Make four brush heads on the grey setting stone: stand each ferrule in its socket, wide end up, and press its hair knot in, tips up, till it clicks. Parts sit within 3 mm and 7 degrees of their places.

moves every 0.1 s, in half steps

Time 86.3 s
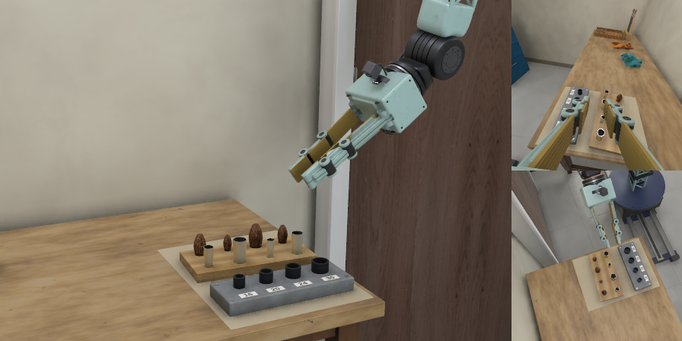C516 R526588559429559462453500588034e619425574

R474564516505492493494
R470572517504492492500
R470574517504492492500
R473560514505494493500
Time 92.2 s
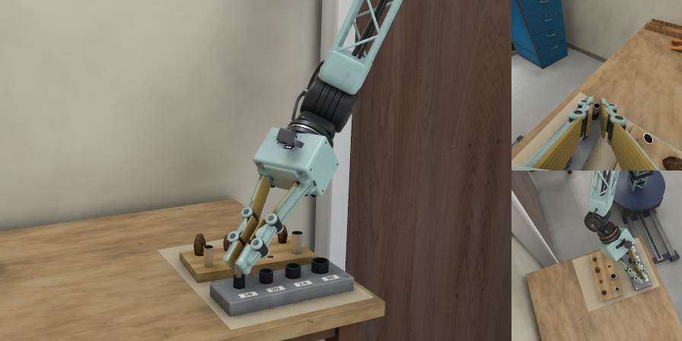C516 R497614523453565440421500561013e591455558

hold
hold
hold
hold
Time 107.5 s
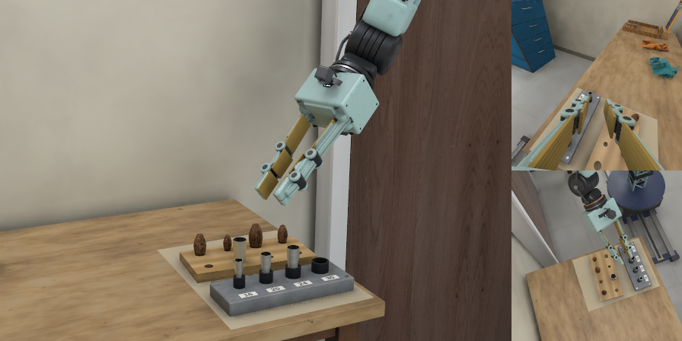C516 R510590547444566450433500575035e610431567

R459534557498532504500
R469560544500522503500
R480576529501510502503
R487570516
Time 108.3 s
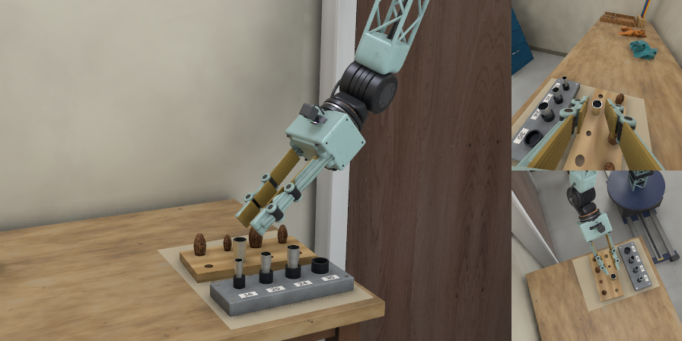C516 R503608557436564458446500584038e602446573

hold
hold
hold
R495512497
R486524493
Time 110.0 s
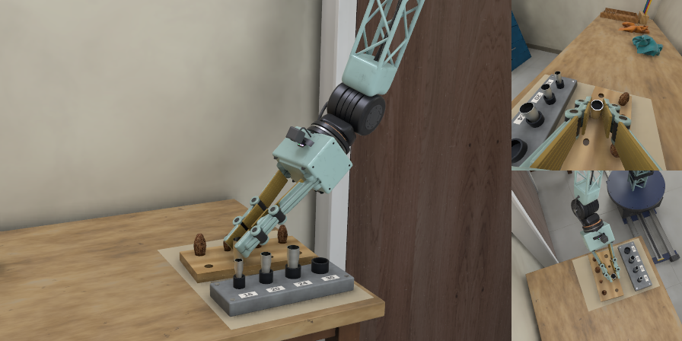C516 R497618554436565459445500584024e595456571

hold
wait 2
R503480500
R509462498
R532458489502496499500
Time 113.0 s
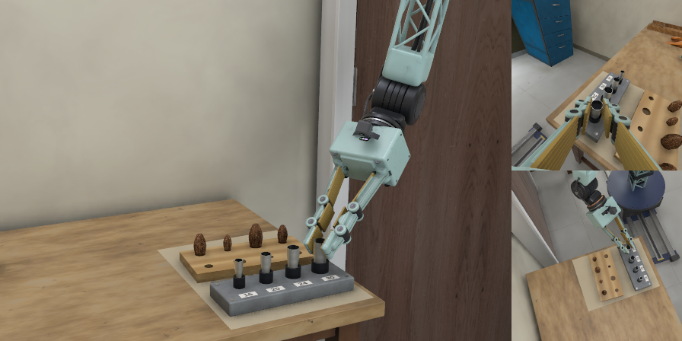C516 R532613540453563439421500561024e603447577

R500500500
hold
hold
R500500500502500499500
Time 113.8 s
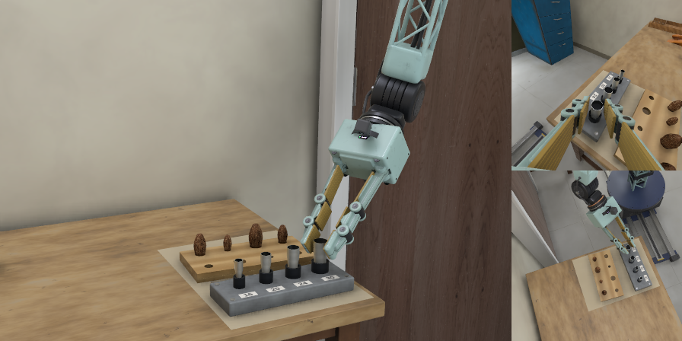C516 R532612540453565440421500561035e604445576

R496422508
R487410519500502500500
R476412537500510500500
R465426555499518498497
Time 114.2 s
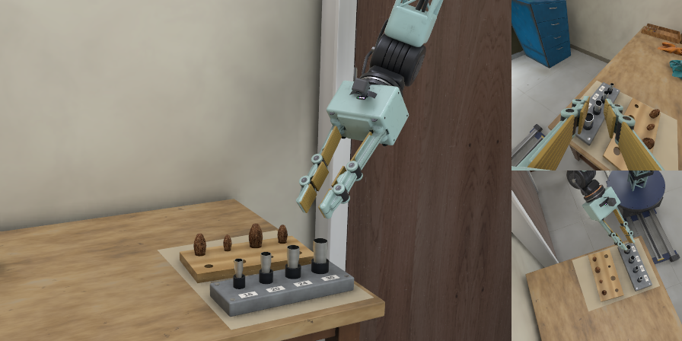C516 R529593545451565442423499564035e614430573

R455456571497526500500
R448482582498532501495
R443498585500536503500
R439510584501538504500
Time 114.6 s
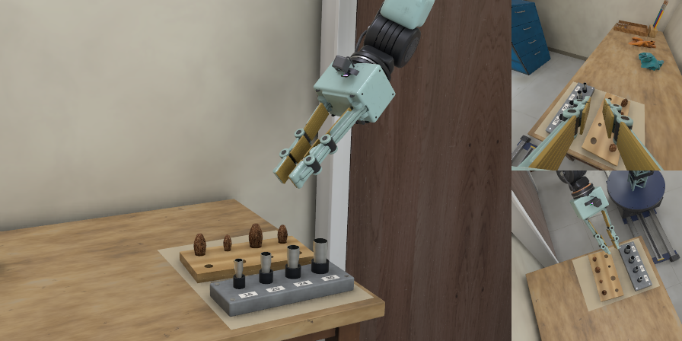C516 R518587562440565453439501579030e617428576

R435532569503532503500
R434556549501524502500
R437572521501516502500
R446578500
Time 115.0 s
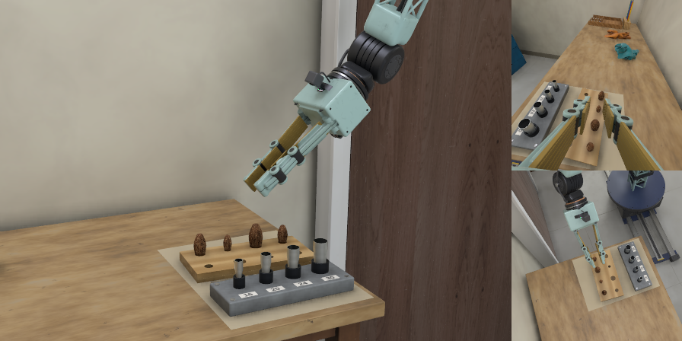C516 R504597573433564462452502588030e610439579

R460568489
R474548488
R488524492
hold
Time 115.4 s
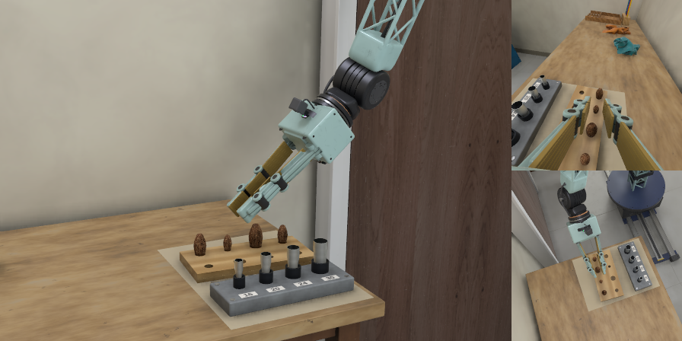C516 R498608571432564464454501589030e603448578

R502502499
hold
hold
hold
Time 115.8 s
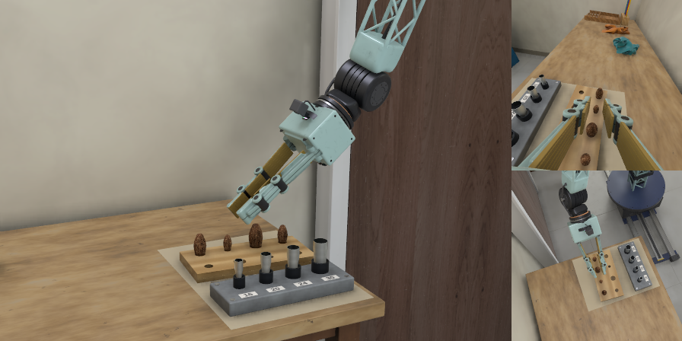C516 R498608570432564465454500589030e603448578

R493514498
R484528493
R475544489
R474548488501500502500
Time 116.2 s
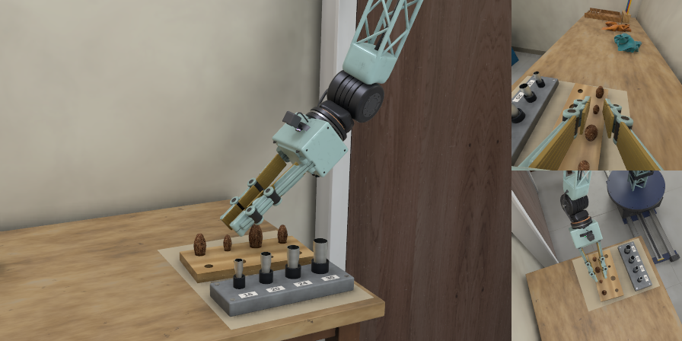C516 R494615569432564464454501589030e599453578

R477542491
R484530493
R492512496
hold
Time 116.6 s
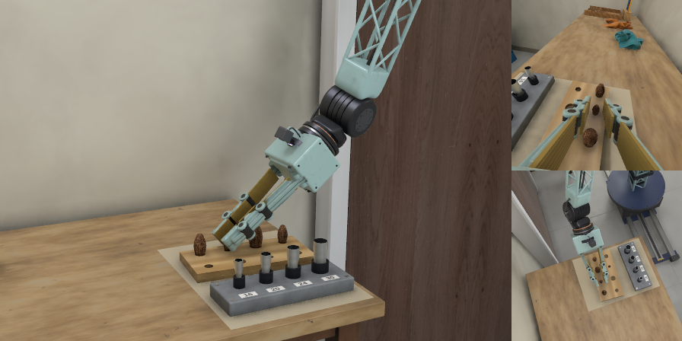C516 R491620567432564464454500589030e595460577

hold
R500502500500500500470
R500502500
hold
hold
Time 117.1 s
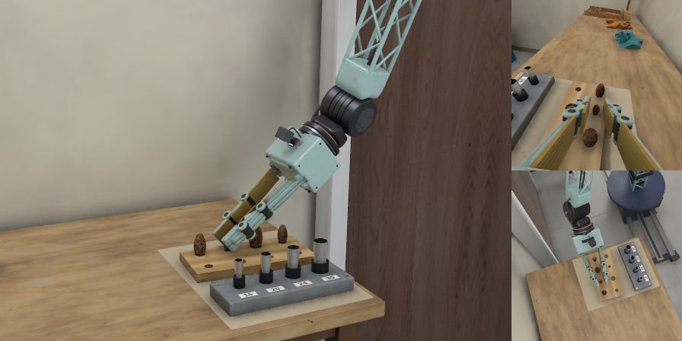C516 R491620567432564465454500589030e595460577

hold
hold
hold
hold
hold
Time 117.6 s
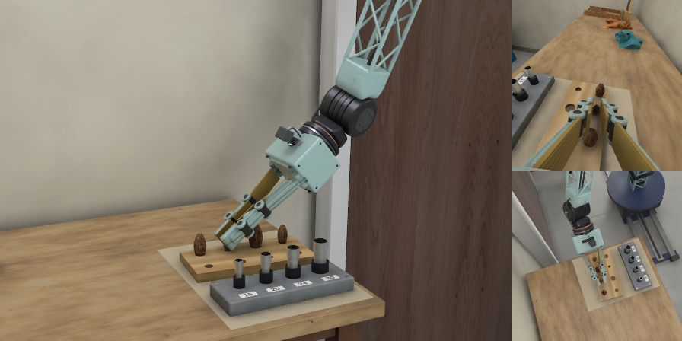C516 R491620567432564464454500589015e595460577

hold
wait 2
R500482500
R501464494
R506454472502496499500
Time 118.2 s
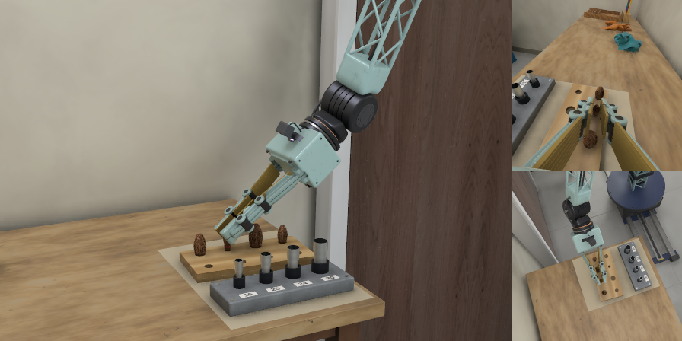C516 R491617567431564465454500589014e597457576

R507456445502492499500
R509460423500486500500
R512466407500478500500
R512470402499472498500
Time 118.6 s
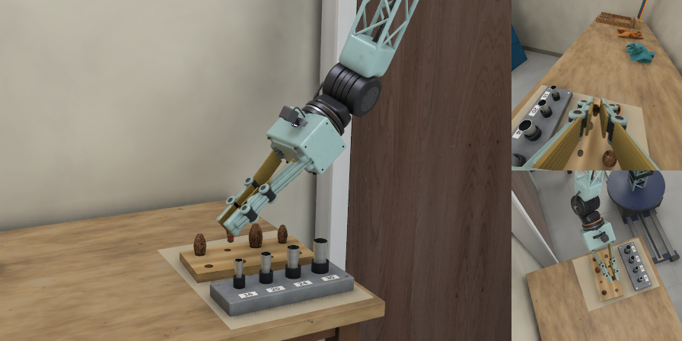C516 R493609554434564461448499585014e598448567

R514470400497470500500
R514472403497472500500
R513474406496474498500
R510480427496478498500
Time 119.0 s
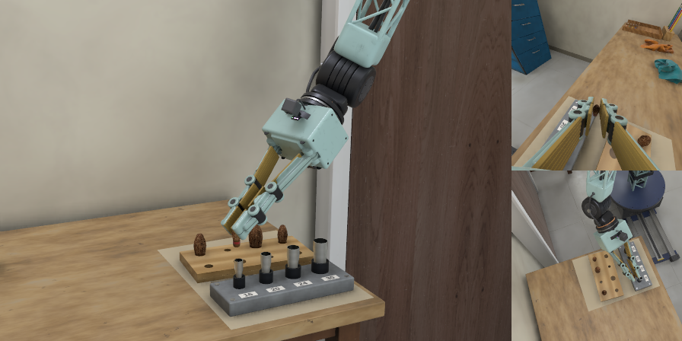C516 R496601530445565448431499572014e598443558

R507486452497484500500
R504492476
R501498492498496501500
hold
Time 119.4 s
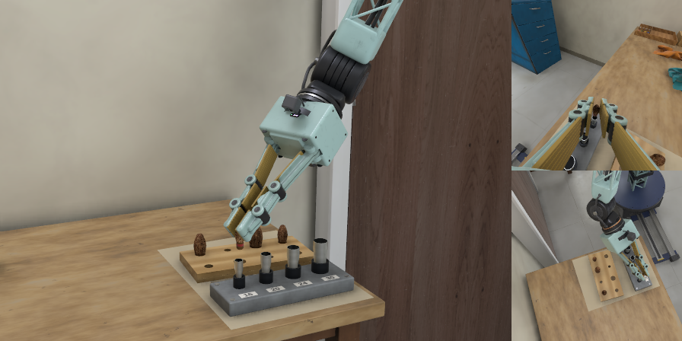C516 R497599523449564443425499567014e597443555

hold
R498514501
R497528500
R496536498
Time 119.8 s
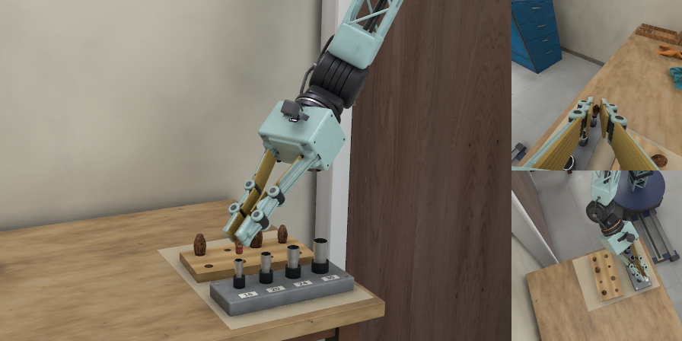C516 R497603523449564443425500566014e596445556

R499532498
R499530498
R499526498
R500520500
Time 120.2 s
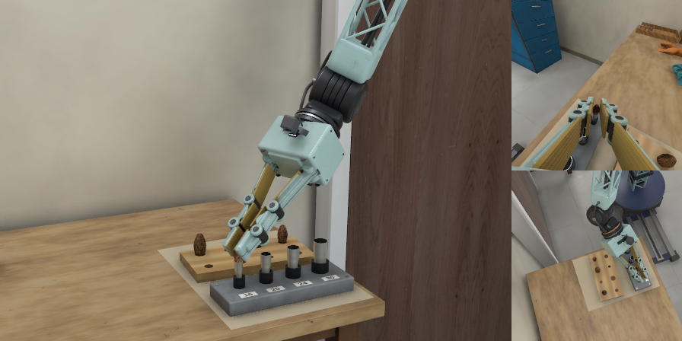C516 R497608523448563442425499566014e593450557

hold
hold
R499508498
R499502498502500499511
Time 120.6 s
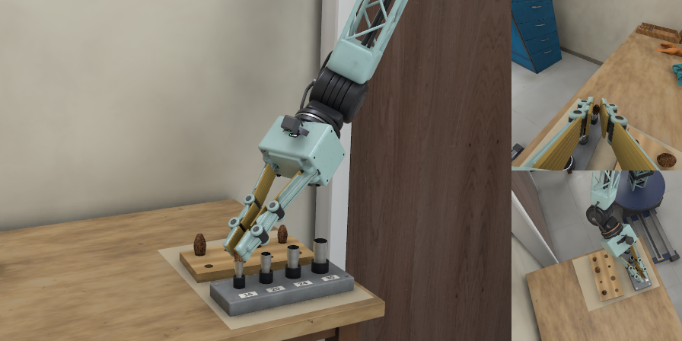C516 R497608523448563442425500566014e594450557

R499500498
hold
hold
hold
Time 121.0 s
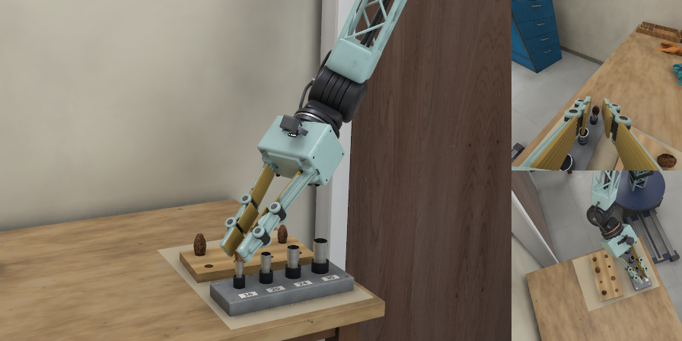C516 R497608523449564443425500566026e594450556

hold
R503484503
R505470509
R515468531502504499500
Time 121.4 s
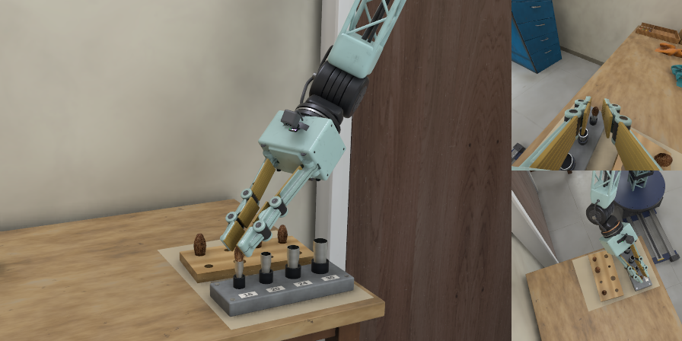C516 R497604524449564443425499566026e595447557

R526478557502506499503
R535488577500512500503
R540496586499516498500
R541498588499518498500
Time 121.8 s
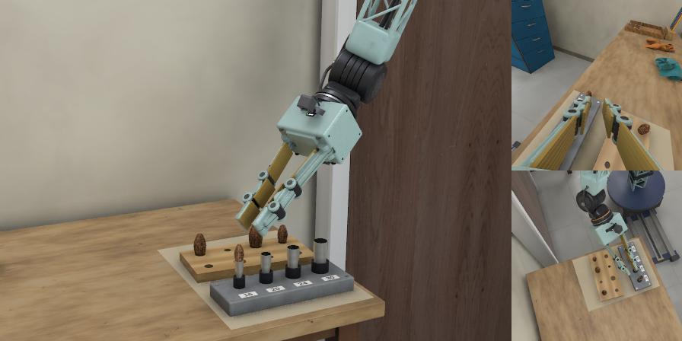C516 R503601537445564447431499572029e602441565

R542500589500518497500
R542502589502518499500
R542500589502518499503
R541502588500518497500
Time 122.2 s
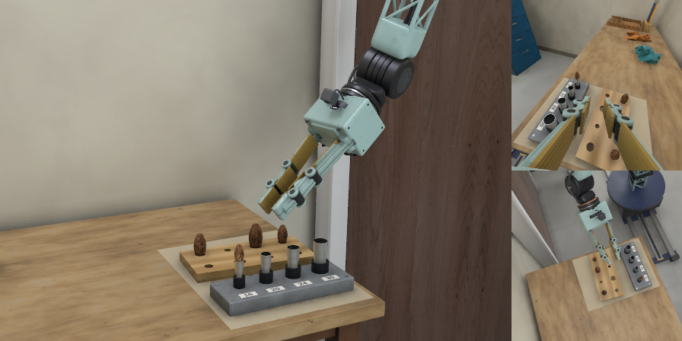C516 R514601559437564456443500582032e609438576

R541504588502518496500
R539514585503516497500
R535522575502512499500
R522530552
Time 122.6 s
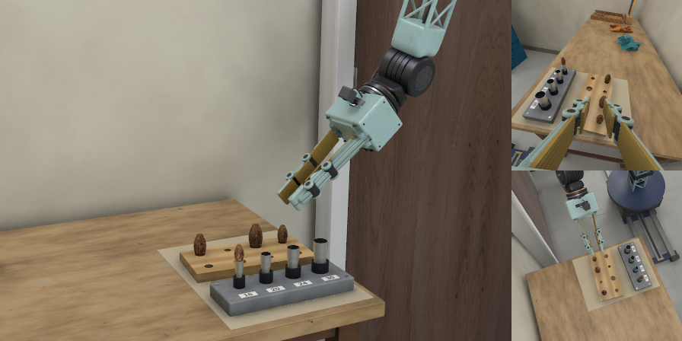C516 R523604578433565464453500588032e615438587

R512532527
R504520507502502499500
hold
R500498500
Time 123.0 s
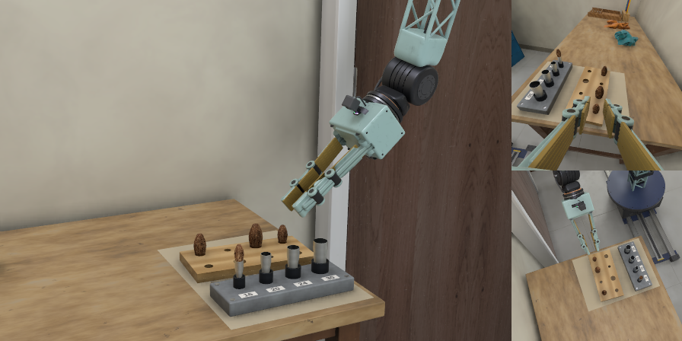C516 R524608581433565465454500589032e614442590

hold
R500502500
hold
R496508498500498500500
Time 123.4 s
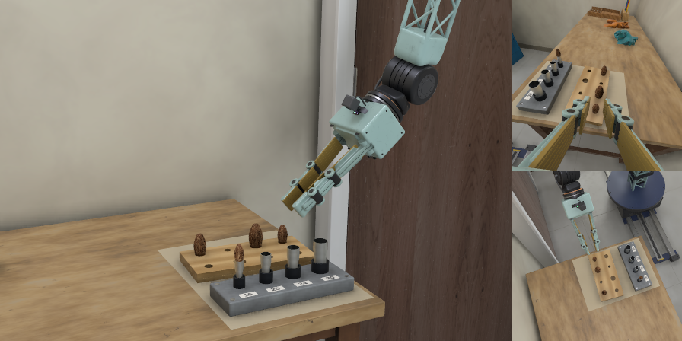C516 R524608581433565465454500589032e614441590

R488520495498496501500
R481536492498496504500
R477548488496494508500
R476546486496494508500
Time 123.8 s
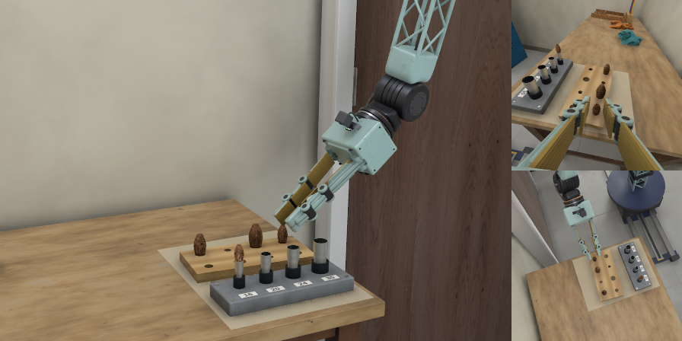C516 R520617579432562461450500587032e609450592

R480536491498496507500
R489520493498498504500
hold
R500500500
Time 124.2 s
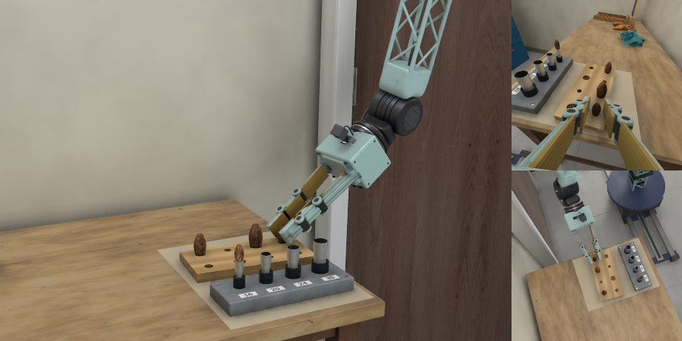C516 R518621578432560459448500586032e606457594

hold
R498500501500500500469
R500500500
hold
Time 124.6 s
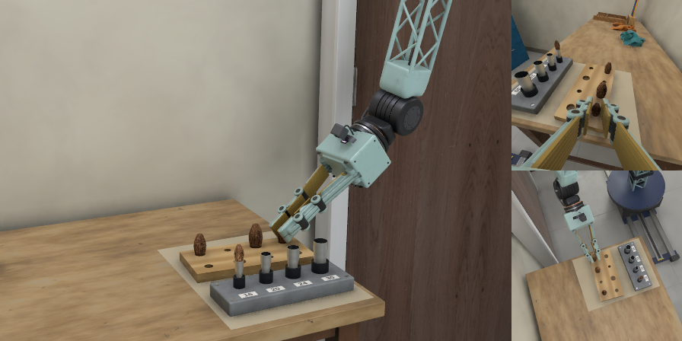C516 R518621578432560459448500586019e606457594

hold
hold
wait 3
R500484500
R499466496
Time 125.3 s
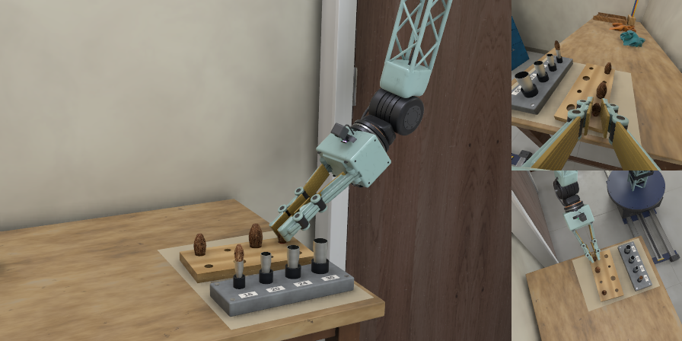C516 R517619578431560459449500586018e606456594

R495458478
R490462456502496499500
R487464433500488500500
R487466418500480500500
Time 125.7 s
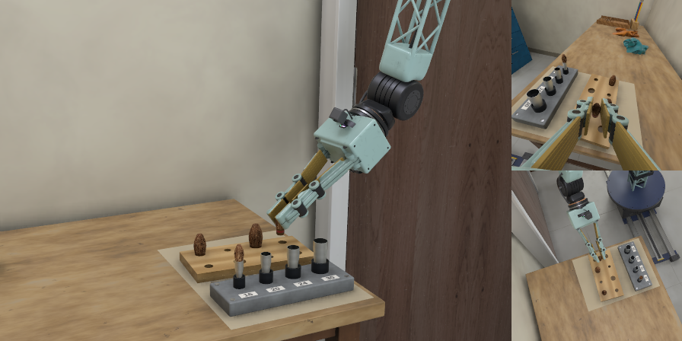C516 R516610569433561457446500584018e607448586

R483472410498476501500
R482474409498476501500
R483476410497478500500
R483476407497478500500
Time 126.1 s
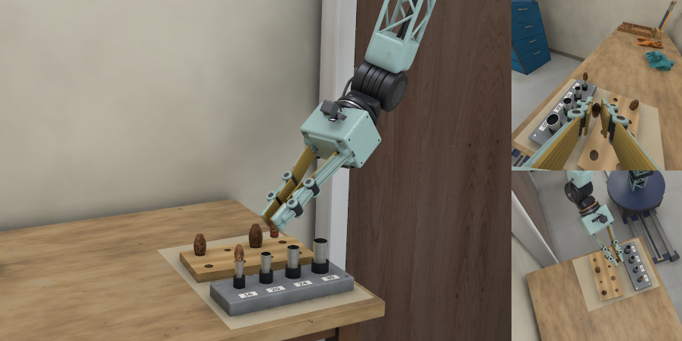C516 R512604549442561446432500573018e604444575

R483476413498478501500
R482476419498478501500
R489480436498484501500
R493486457498490501500
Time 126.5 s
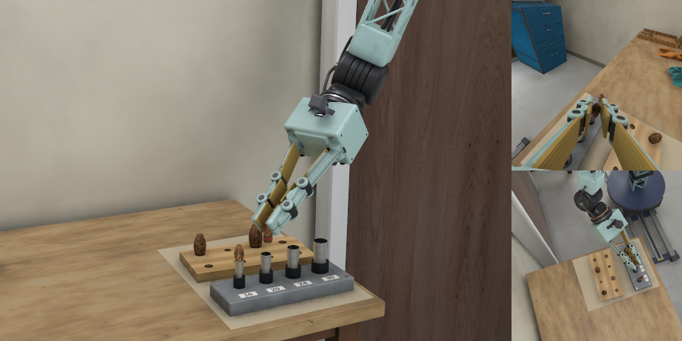C516 R509600532450561439422500563018e601442565

R496494480
R499500496
hold
hold
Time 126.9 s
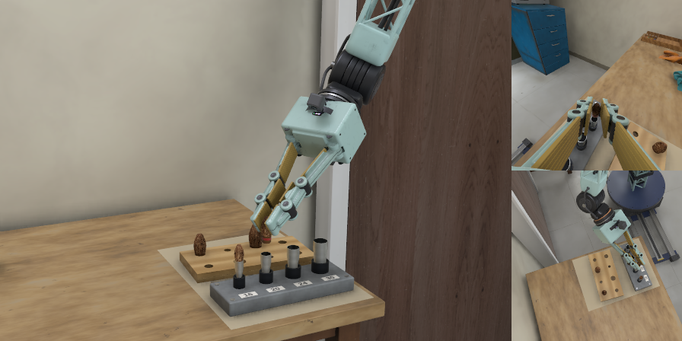C516 R508599529451560437421500561018e600443564

R500516500
R499532498
R497536500
R499532498
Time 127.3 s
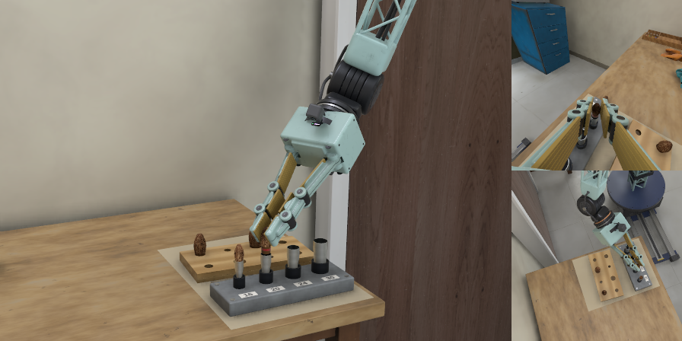C516 R508604529451560437421500561018e598447565

R500528500
R499526498
R500518500
R499518498
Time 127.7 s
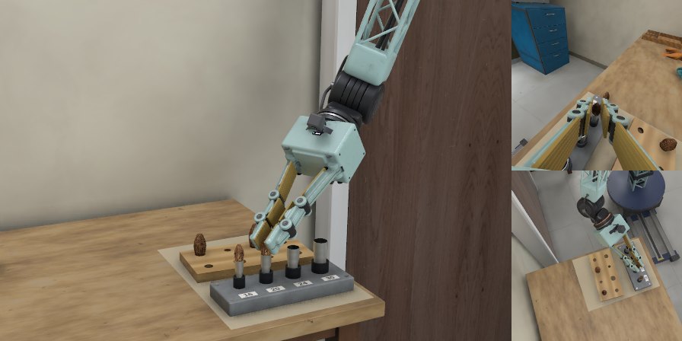C516 R508607529451559436421500561018e596450566

hold
hold
R499510498
R499502498503500497511
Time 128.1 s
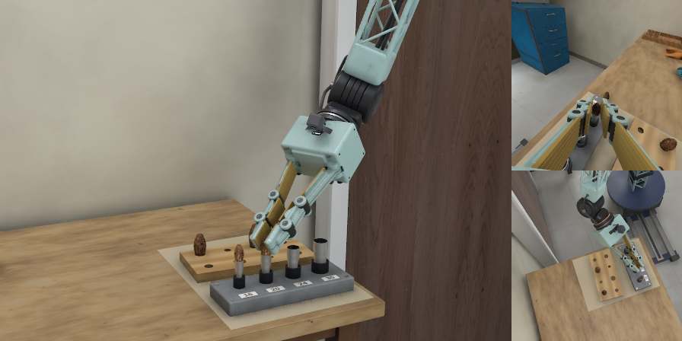C516 R508607529451560436421500561018e596450566

R499500498
hold
R500500500
hold
hold
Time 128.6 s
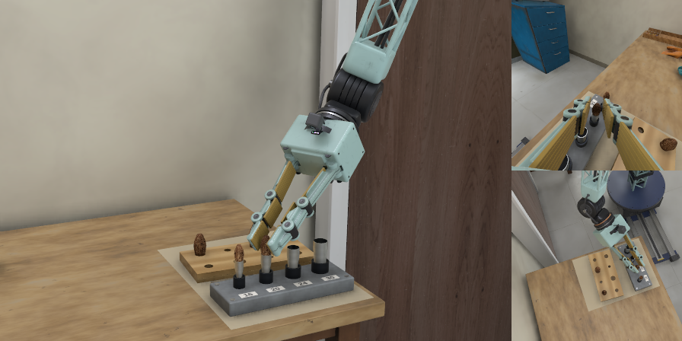C516 R508607529451561437421500561029e597449565

hold
hold
R498478501
R497452505
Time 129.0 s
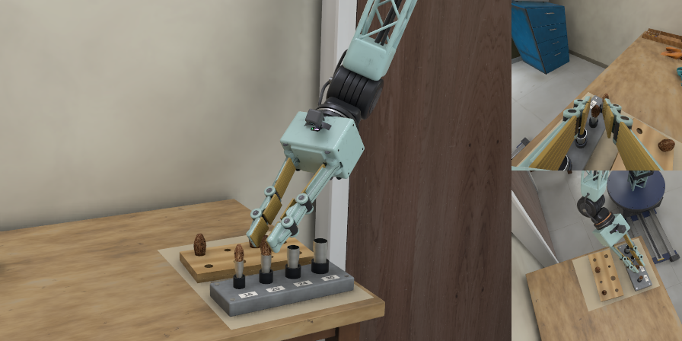C516 R508604529451560437421500561029e597448565

R488434520500502500500
R475432542500506500503
R460448564498516501500
R451472579497524503503
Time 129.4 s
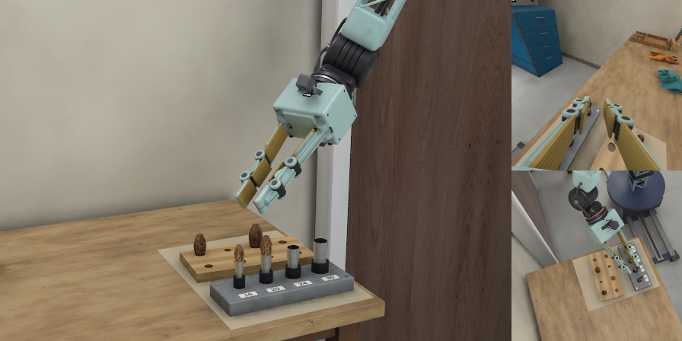C516 R503592538447561440425500566032e604439566

R445492587497530503500
R443500588497532503500
R448516584498532504500
R450538578500530503500
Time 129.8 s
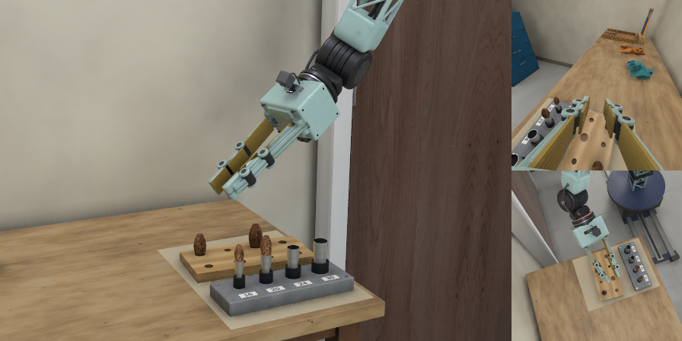C516 R489593559434559453442502582034e604443572

R464562560500520503500
R475576542501510504503
R487574521503506503500
R495552504
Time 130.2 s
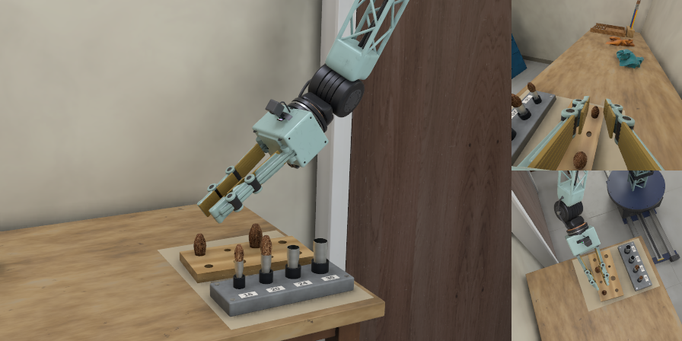C516 R485607566431558456447501585037e598456578

R500526497
R502510499
R502502499
hold
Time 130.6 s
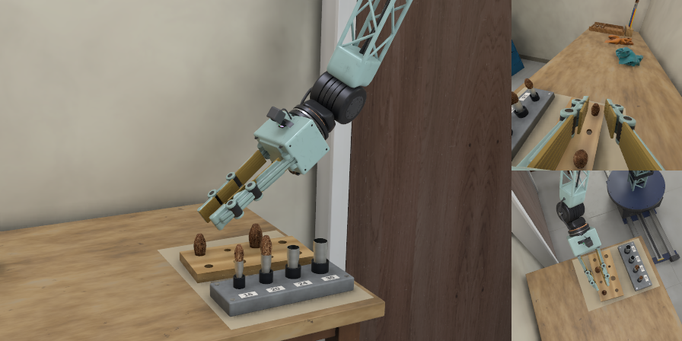C516 R485609566430558458448500586037e597458578

hold
hold
hold
R493514495
R485526491
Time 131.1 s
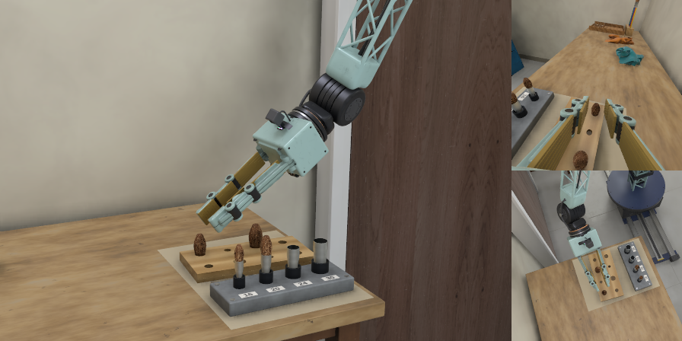C516 R484611566430558458448500586037e596459578

R479540487
R476542486
R477536488
R485526491
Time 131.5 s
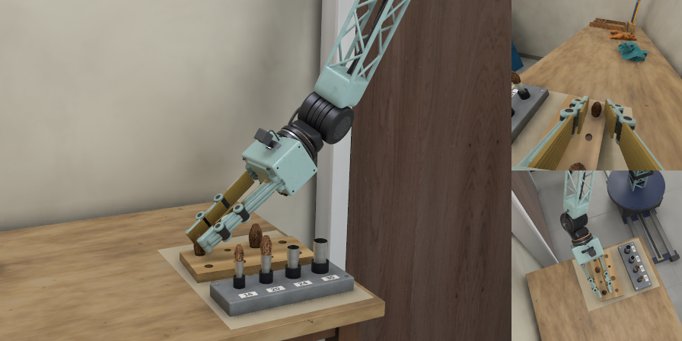C516 R479620563431558457448501585037e591467576

R493512495
hold
hold
R501498502500500500463
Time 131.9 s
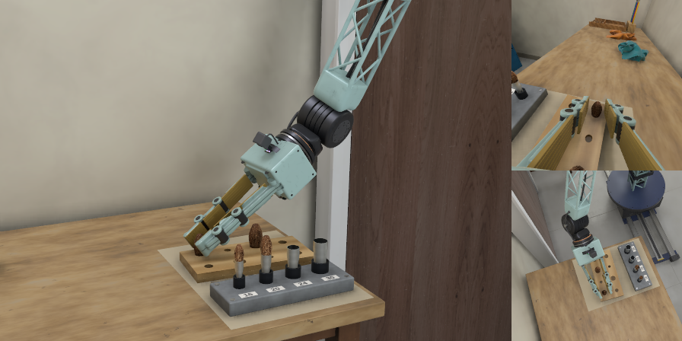C516 R478621562430558458448500586037e591469576

R500500500
hold
hold
hold
